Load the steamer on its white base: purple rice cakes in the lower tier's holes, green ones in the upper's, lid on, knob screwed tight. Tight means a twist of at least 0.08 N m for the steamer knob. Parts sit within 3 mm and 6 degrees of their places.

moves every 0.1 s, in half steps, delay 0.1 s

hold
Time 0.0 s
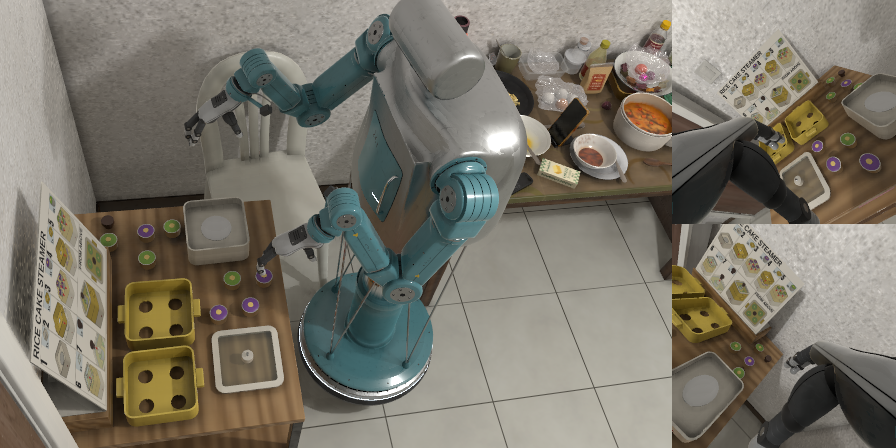C554 R470830543500600500404500472096t515488623i521606624m504606625e528836582 L517838460500600500596500528096t515512623i524395624m506394625e584846459

hold
Li501500500
Li502500500m501500500
Lm502500500
Li502500500
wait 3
L496502500i500502501
L477508499500502500500t500495501i500509501m500506500e490494477
L451516497500504500500t500489501i500514501m500512500e481488451
L426528496500506500500t500488501i500512500m500512500e469480438
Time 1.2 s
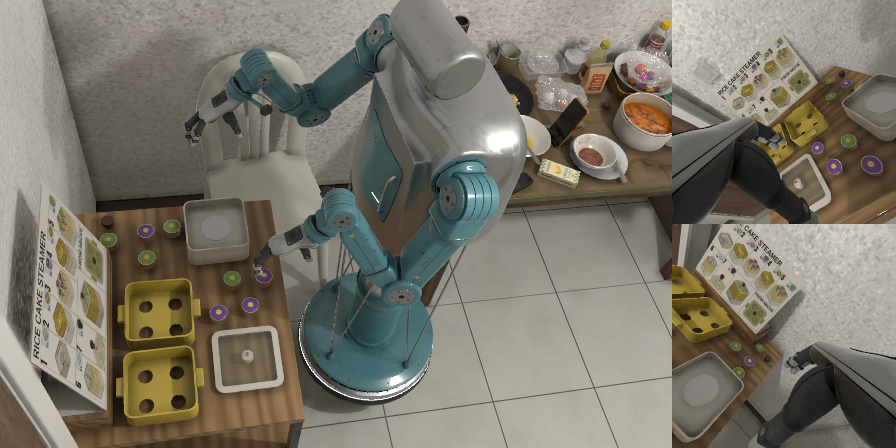C554 R470830543500600500404500472096t515488623i521606624m504606625e528836582 L512840460500600500596500527090t515507624i524404626m506399625e582845454

L409536495t500487500i500510499m500512500e462472435
L400542496502504501500t500488500i500511500m500512500e457466435
L400546496502506501500t500488500i500512500m500512500e458466455
L403552495501506503500t500487500i500511500m500512500e460474482
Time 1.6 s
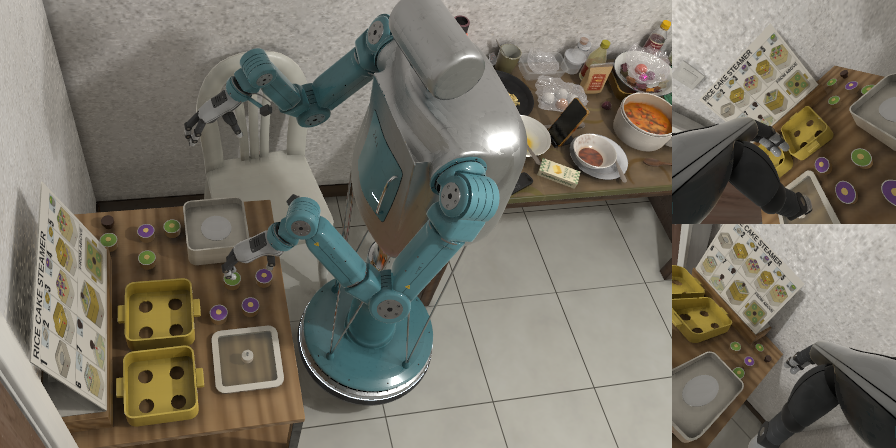C554 R470830543500600500404500472096t515488623i521606624m504606625e528836582 L494847459501600500597499524064t515494624i524416625m506413625e575840444

L406558496501504503500i500505500m500505500e460474488
L410564498501504503500t500497500i500503500m500505500e460474492
L415570496501506503500t500498500m500504500e460470492
L428580497501506503500t500497500i500503500e465476505
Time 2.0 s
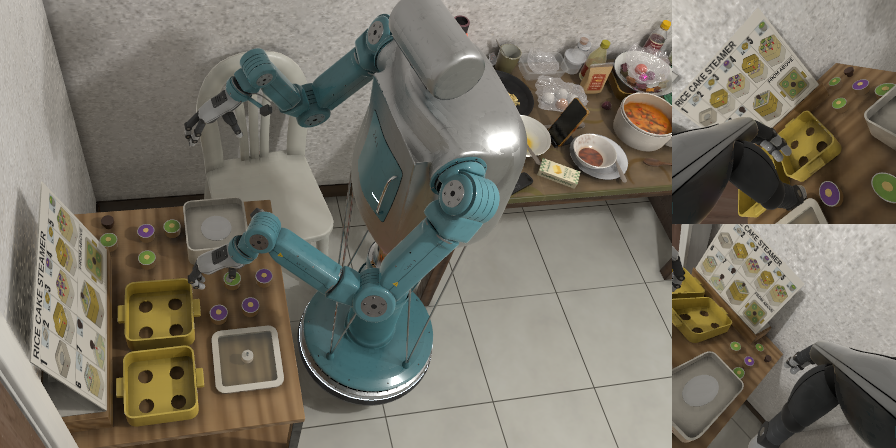C554 R470830543500600500404500472096t515488623i521606624m504606625e528836582 L473862458501600500598499520046t515484624i524424625m506423625e563832440

L441584495499504502500t500499500i500501500e471486518
L463574500499506502500t500496500i500502500m500502500
L480558501t499500500i500499500m501500500
L491536501t499500500
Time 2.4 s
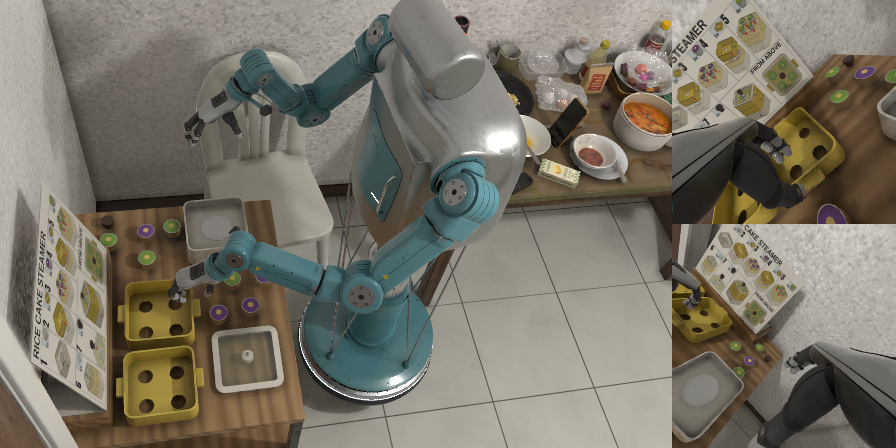C554 R470830543500600500404500472096t515488623i521606624m504606625e528836582 L464876458501600500599499517041t515481624i524426625m506425625e558830443

L497518501501502503500t500501500m500499500
hold
hold
hold
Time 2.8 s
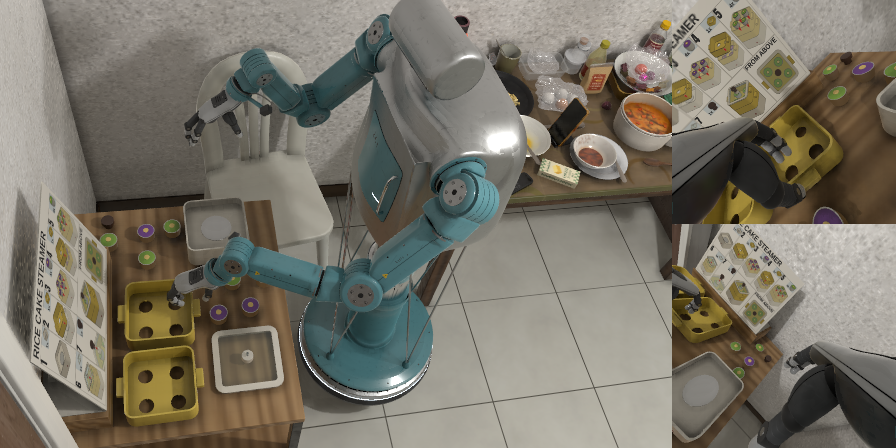C554 R470830543500600500404500472096t515488623i521606624m504606625e528836582 L463880458500600500599500516042t515482624i524424625m506424625e558830444

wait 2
L501522503t500495500i500505500m500505500
L501544503
L502546501t500495500i500505500m500505500
L500534500t500495500i500505500m500505500
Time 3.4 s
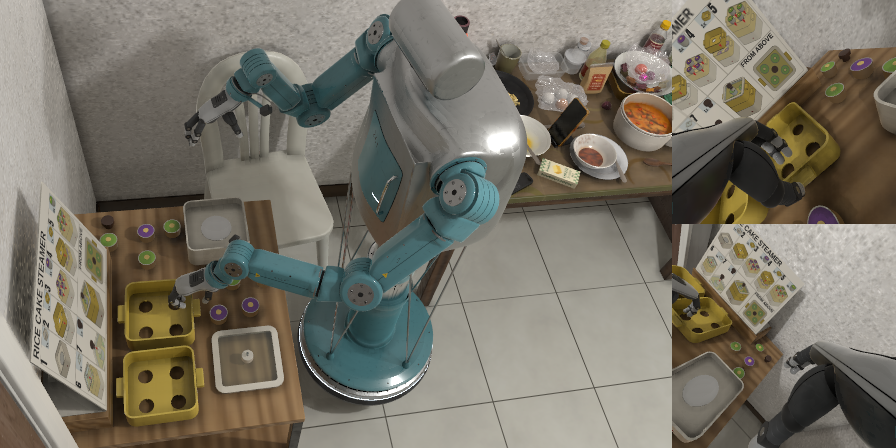C554 R470830543500600500404500472096t515488623i521606624m504606625e528836582 L464885458500600500599500516034t515478624i524429625m506428625e559831446

L499522502t500496500i500505500m500505500
L499512502t500496500i500505500m500505500
L500504500t500495500i500505500m500505500
Lt500495500i500505500m500505500
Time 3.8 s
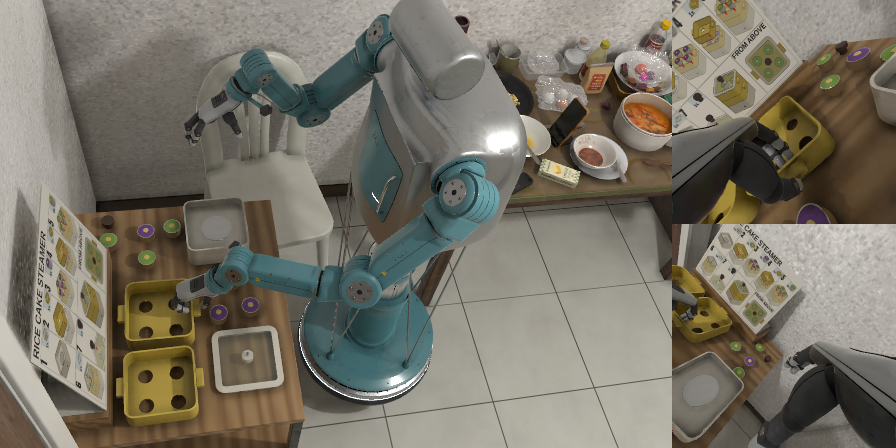C554 R470830543500600500404500472096t515488623i521606624m504606625e528836582 L464890458500600500599500516024t515474625i524434625m506434625e558831447

Lt500501500i500505500m500505500
Lt500502500i500505500m500505500
Lt500495499i500502499m500502499
Lt501486497i499503499m500503498
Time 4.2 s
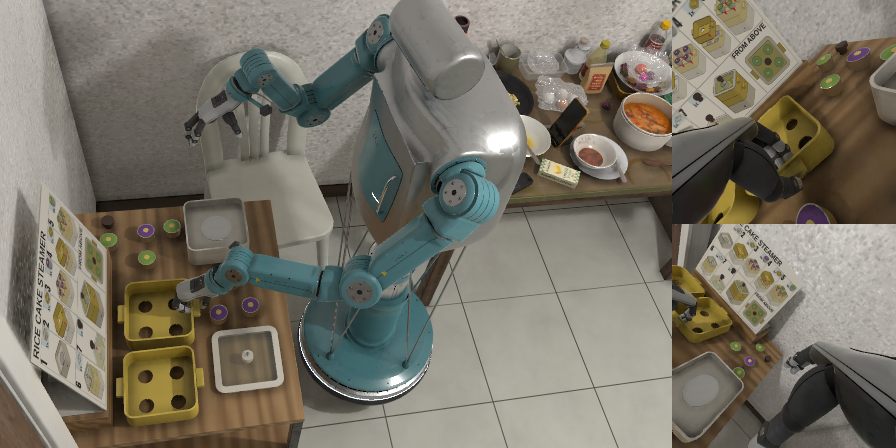C554 R470830543500600500404500472096t515488623i521606624m504606625e528836582 L464890458500600500599500516020t515474625i524439626m506439626e558831447

Lt502479494i499505498m500505497
Li499507498
Li499509497m500509496
Lt501483495
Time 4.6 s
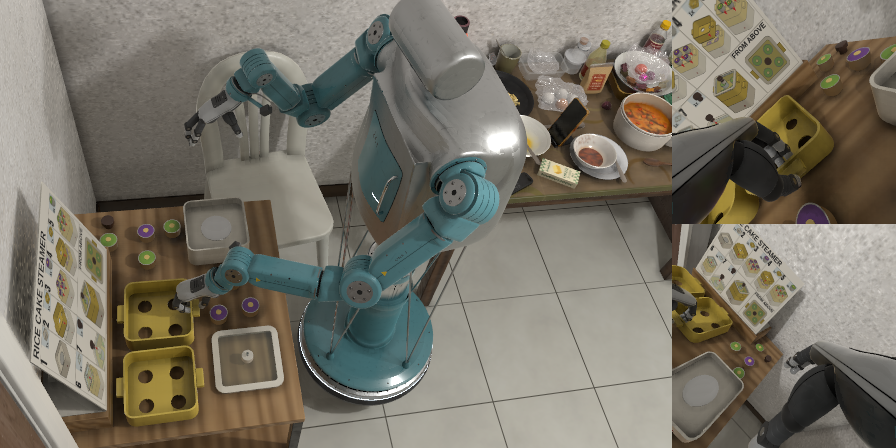C554 R470830543500600500404500472096t515488623i521606624m504606625e528836582 L464890458500600500599500516016t516470624i524438625m507438625e558831447

L500498500499500502500i498509497
L502488501497500514500
L504478502496502524500
L504472502499516519500
L502468501500530506500
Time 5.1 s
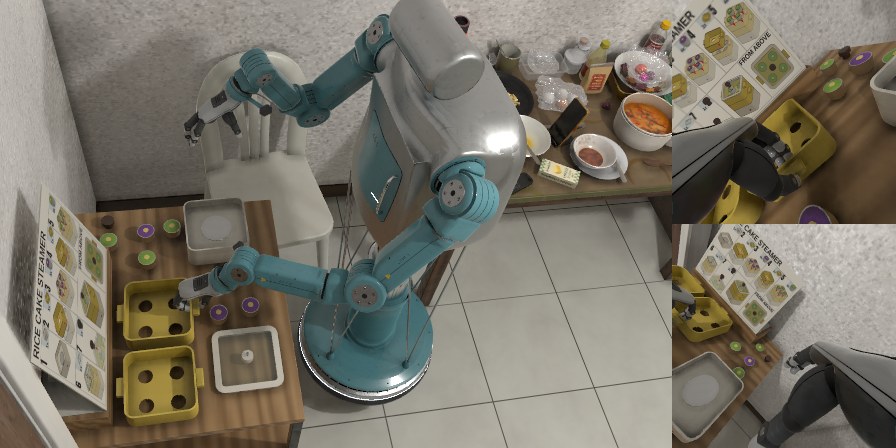C554 R470830543500600500404500472096t515488623i521606624m504606625e528836582 L464887458491600499598509515016t515469624i524438626m507438625e563834446

L499464502499536502500
L501460503500538500500
L503454508502538501500
L504448512502538501500
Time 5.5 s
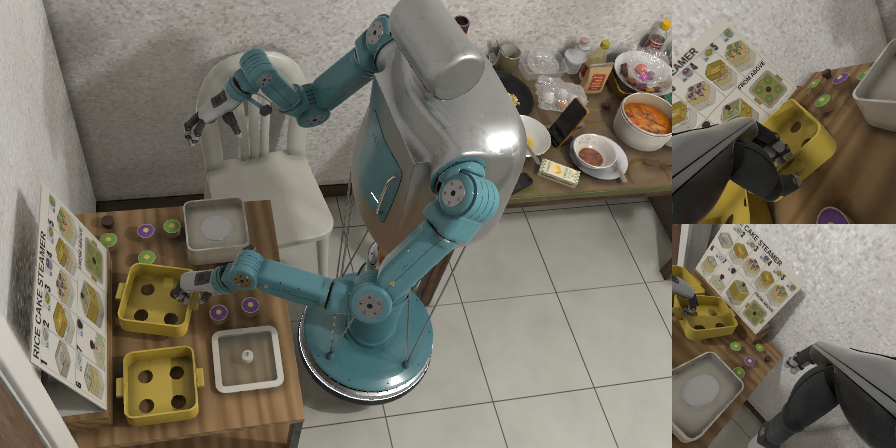C554 R470830543500600500404500472096t515488623i521606624m504606625e528836582 L464880459488599501599512491016t515469624i524438626m507438626e564831437

L505446519500538500500
L506448526500538500500
L510454534502538501500
L512460539502536501500
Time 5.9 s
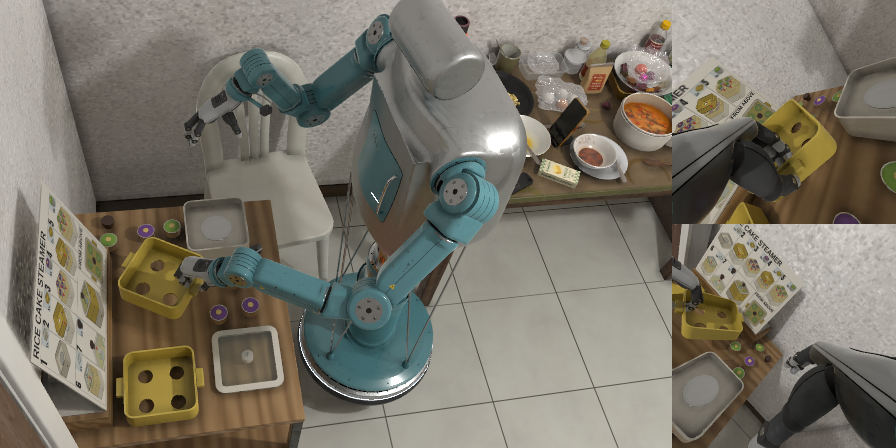C554 R470830543500600500404500472096t515488623i521606624m504606625e528836582 L465869463489599504592512463016t515469624i524438626m507438626e561826431

L514468545502536501500
L514476551502538501500
L515484554500538500500t503483495
L517490554501536498500
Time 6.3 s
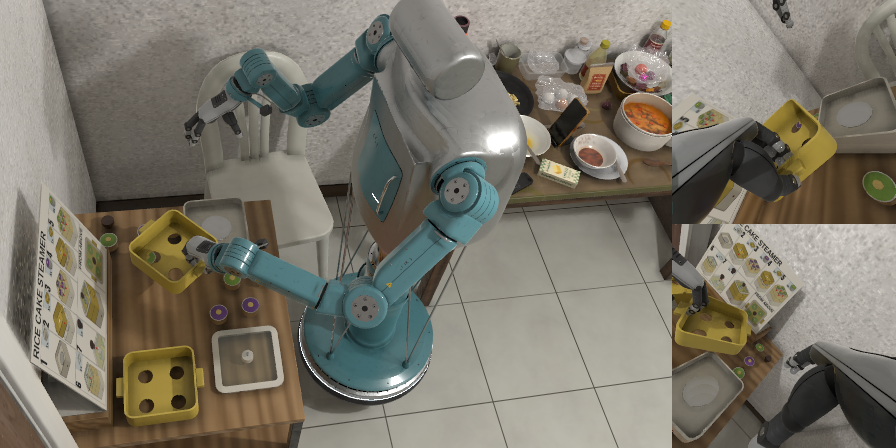C554 R470830543500600500404500472096t515488623i521606624m504606625e528836582 L468862472490599507579512440016t515469624i524438626m507438626e558823430

L517498554501536498500
L517502554502536501500
L516508552502536501500
L515512549502538501500
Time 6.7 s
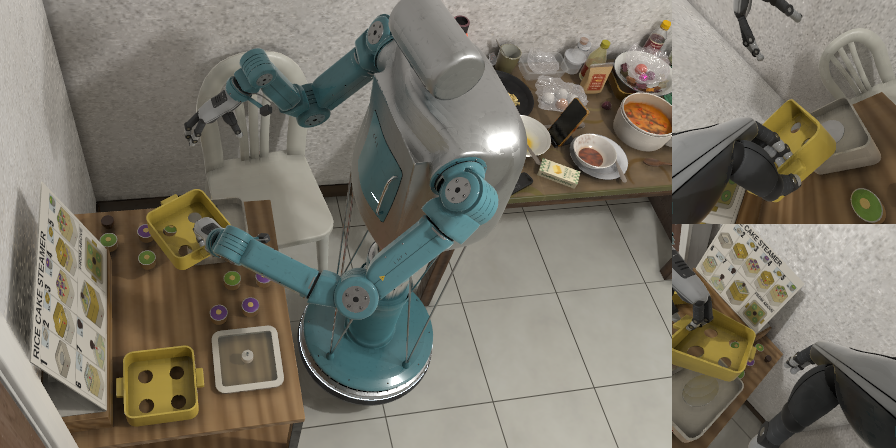C554 R470830543500600500404500472096t515488623i521606624m504606625e528836582 L472862484493599509560512421016t516469624i524438626m507438626e554821434

L512514544502538501500
L511516537500536500500
L508516527500534500500
L504516517500532500500
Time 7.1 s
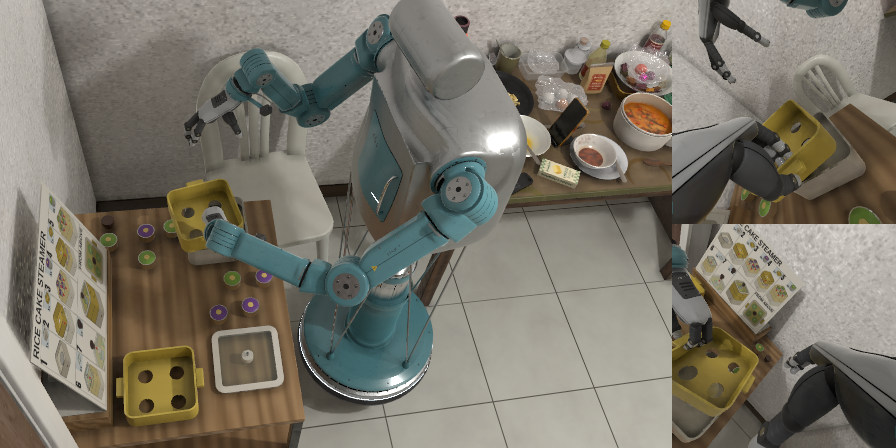C554 R470830543500600500404500472096t515488623i521606624m504606625e528836582 L474865494496599511535512407016t516469624i524438626m507438626e549820441

L501510507502522501500
L501504503502510501500
hold
hold
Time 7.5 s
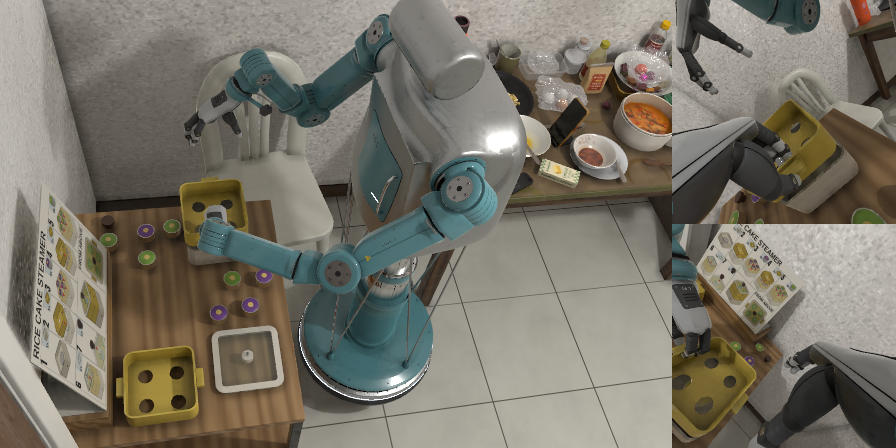C554 R470830543500600500404500472096t515488623i521606624m504606625e528836582 L475867496498599512519512403016t516469624i524438626m507438626e545817446

hold
hold
hold
L502508501
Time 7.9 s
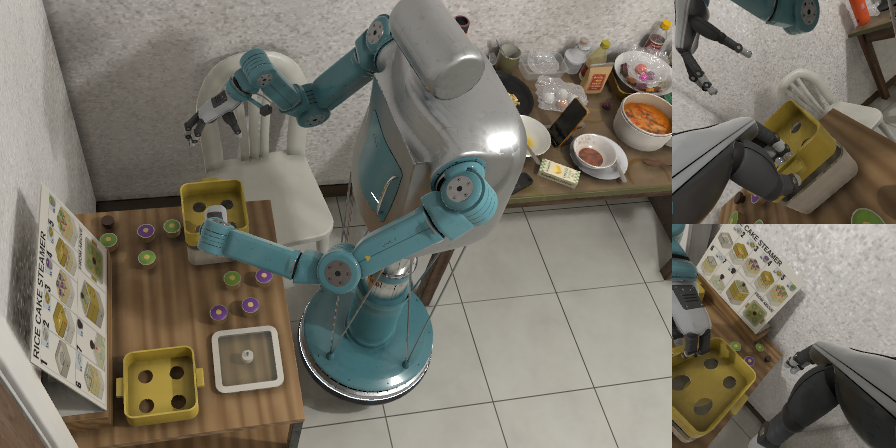C554 R470830543500600500404500472096t515488623i521606624m504606625e528836582 L475868496498599512520512403016t516469624i524438626m507438626e545817446

L504518502
L504520502499500502500
L502516501
L500512500
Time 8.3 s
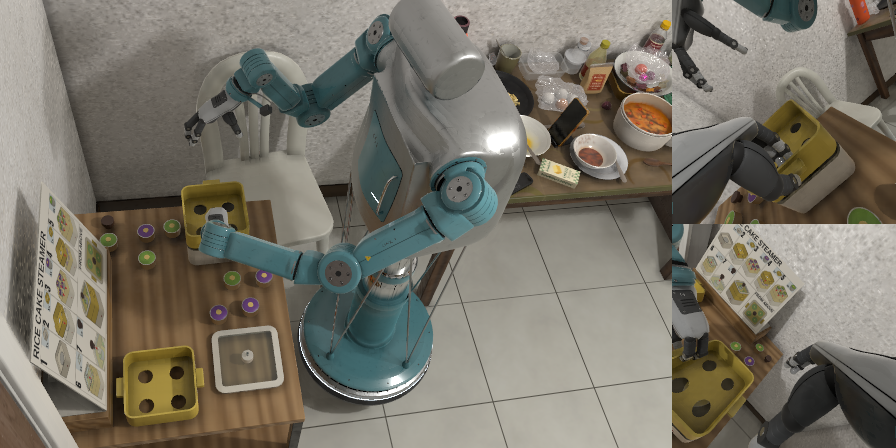C554 R470830543500600500404500472096t515488623i521606624m504606625e528836582 L476871496497599511519511403016t516469624i524438626m507438626e546818447

L500512500502500501500
L500508500
L500504500
hold
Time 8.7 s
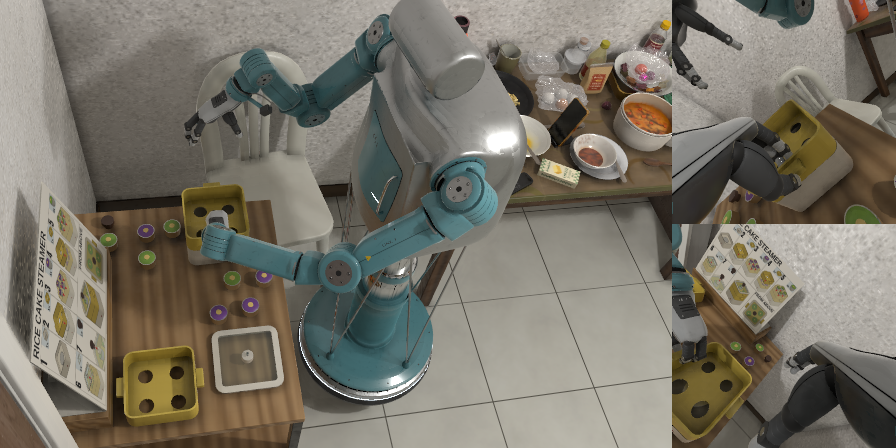C554 R470830543500600500404500472096t515488623i521606624m504606625e528836582 L476873496497599512519512403016t516469624i524438626m507438626e546819448

hold
hold
L500500500
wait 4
Lt502484495i499509497m498510495
hold
hold
L500502500t501489497i499506498m500507497
L500502500500498500500t500497499i500502499m501502499
Lt500501500i500499500m501499500
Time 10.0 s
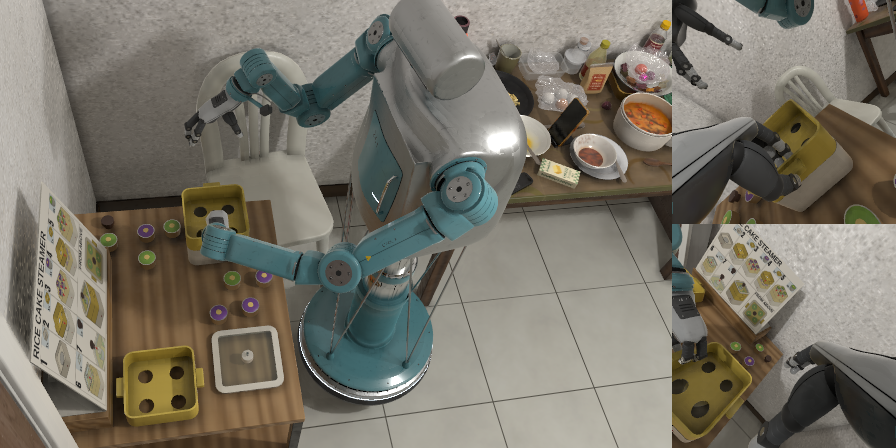C554 R470830543500600500404500472096t515488623i521606624m504606625e528836582 L476873496497599511519512403016t516469624i524438626m506438625e546819448

L500502500500500500500t500501500i500499500m500499500
Lt500502500i500498500m500498500
L500494500t500502500i500498500m500498500
L501476498497488503500t500506500i499493500m500493500
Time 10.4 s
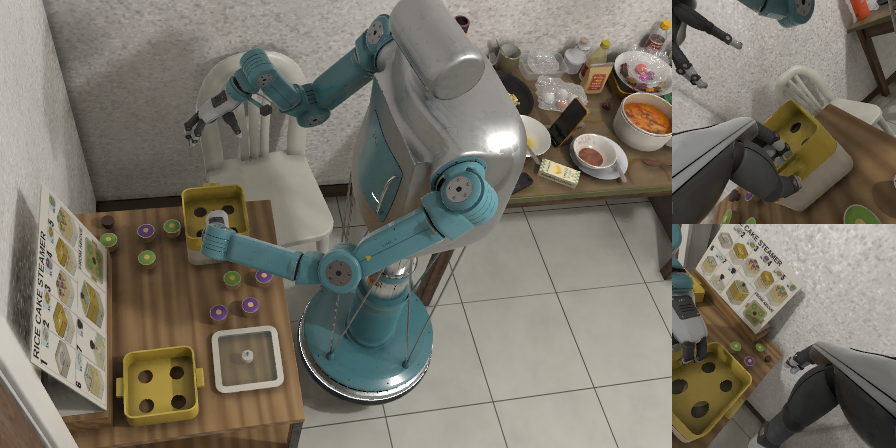C554 R470830543500600500404500472096t515488623i521606624m504606625e528836582 L476873496497599511520512403021t515472624i524435626m506435626e546819448

L500460496495478507500t500507500i499492500m500493500
L503470497497484507500
Lt500503500i500498500
hold
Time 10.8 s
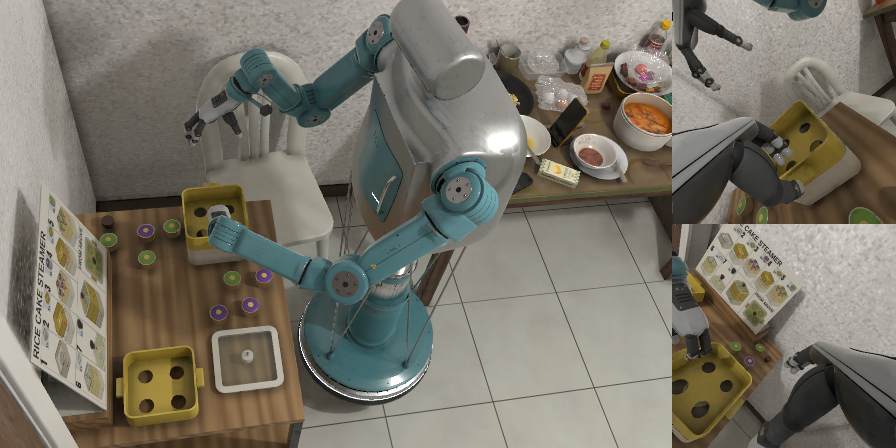C554 R470830543500600500404500472096t515488623i521606624m504606625e528836582 L476867496492599508530510405035t515478624i524428626m507428626e550821442

hold
hold
Lt500504501i500495501m499504497
Lt500514502i498484502m499518486
Lt500522501i494474500m499525470
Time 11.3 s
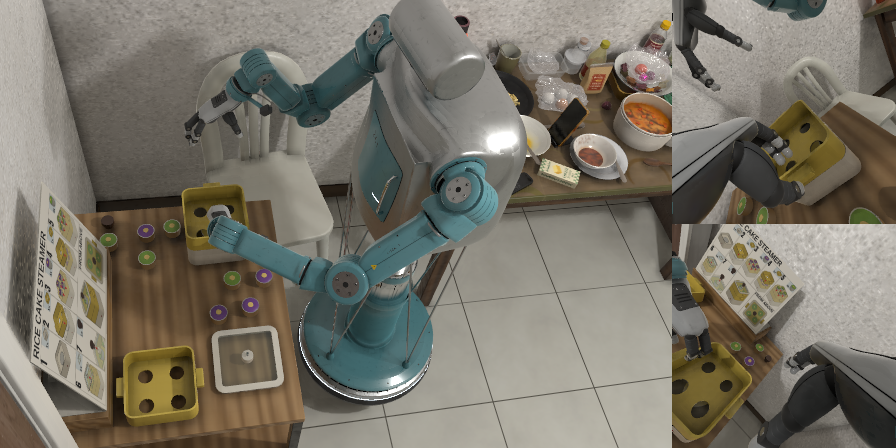C554 R470830543500600500404500472096t515488623i521606624m504606625e528836582 L476867496492599508529510405038t515481625i524425626m506431624e550821442

Lt500525499i494476498m500523456
Lt500522497i494482496m501512467
hold
Lm500501494
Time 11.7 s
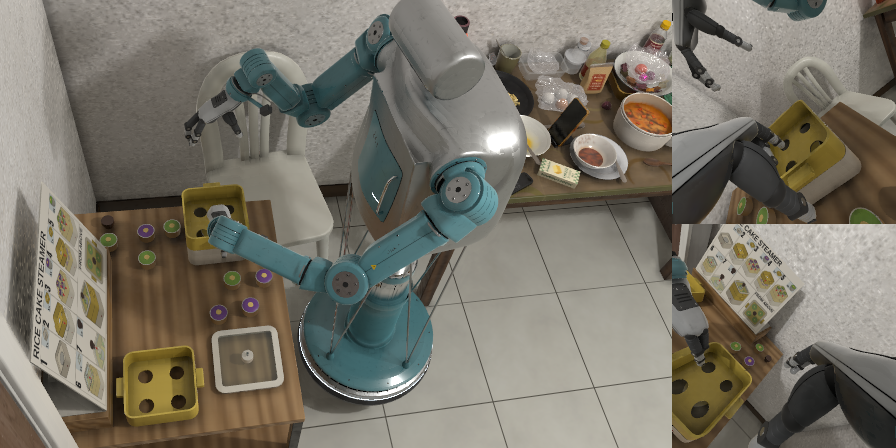C554 R470830543500600500404500472096t515488623i521606624m504606625e528836582 L476867496492599508529510405066t515508624i517397625m506457580e550821442

Lm500499495
Li499499500
hold
hold
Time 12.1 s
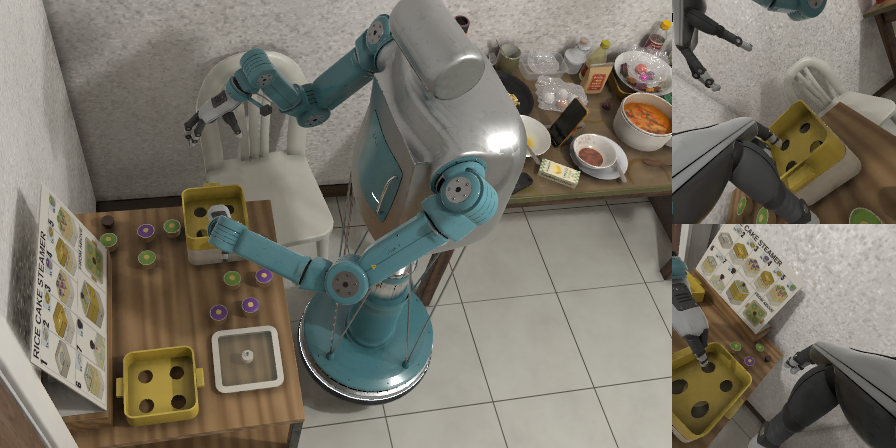C554 R470830543500600500404500472096t515488623i521606624m504606625e528836582 L476867496492599508529510405072t515512623i515394624m506456574e550821442

L500486483495486502500t500493502i500502501
L504476465491474507500t500488502i500507502
L507480440492470510500t500484501i500511501
L507492421493470508500i500512501
